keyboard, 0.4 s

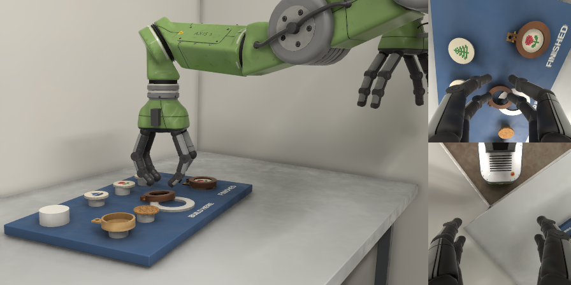R 362 62 909, 0 100 0, -92 0 -39, 126, tips 18 -74 147, 18 74 147, -18 74 147, -18 -74 147. L -90 218 867, 2 100 -2, 97 -2 -24, 27, tips 19 22 146, 18 -21 147, -18 -21 147, -18 22 147. Base. Camera 272, 0 17 99, 100 -3 0

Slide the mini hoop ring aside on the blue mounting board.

L> a1 s4 q3 z20 thumb 0 12 0 index 0 -13 0 middle 0 -12 0 ring 0 12 0
